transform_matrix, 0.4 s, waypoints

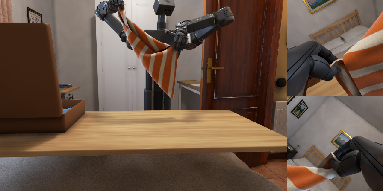R 466 -287 1371, 67 21 -71, 68 21 71, 0, tips 14 41 100, 17 53 106, 5 51 107, -10 43 103, -23 44 92. L 510 -12 1171, 28 -32 -90, -95 4 -31, 0, tips 13 -40 102, 17 -51 106, 3 -50 105, -11 -43 103, -23 -45 92. Base. Camera 1530 -269 1090, -98 9 -15, 9 100 0
right matrix: -0.294 0.678 0.674 0.466 0.956 0.207 0.209 -0.287 0.002 0.705 -0.709 1.371; gripper: 0.000; thumb: 0.014 0.041 0.100; index: 0.017 0.053 0.106; middle: 0.005 0.051 0.107; ring: -0.010 0.043 0.103; little: -0.023 0.044 0.092
left matrix: -0.139 -0.950 0.278 0.510 -0.946 0.044 -0.322 -0.012 0.294 -0.308 -0.905 1.171; gripper: 0.000; thumb: 0.013 -0.040 0.102; index: 0.017 -0.051 0.106; middle: 0.003 -0.050 0.105; ring: -0.011 -0.043 0.103; little: -0.023 -0.045 0.092
base: 0.000 0.000 0.000

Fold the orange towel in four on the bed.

right matrix: -0.293 0.678 0.674 0.466 0.956 0.206 0.208 -0.287 0.002 0.705 -0.709 1.372; thumb: 0.018 0.066 0.084; index: 0.016 0.027 0.094; middle: 0.004 0.037 0.100
left matrix: -0.139 -0.950 0.278 0.510 -0.946 0.043 -0.323 -0.012 0.295 -0.308 -0.905 1.171; thumb: 0.018 -0.068 0.082; index: 0.017 -0.027 0.094; middle: 0.004 -0.039 0.100
